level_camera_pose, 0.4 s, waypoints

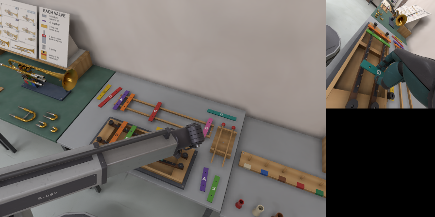R 24 911 531, 1 100 1, -80 1 61, 18, tips 14 31 121, 23 63 123, 6 65 122, -8 28 65, -17 31 57. Base. Camera 1000, 0 76 65, 100 -1 0
R506728383501600501420501561018t500500500i500500500m500500500r500500500l500500500 B500500500

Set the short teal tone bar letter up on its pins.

R509729378500600500411500546003t503517494i499490497m500493497r500500499l501500501
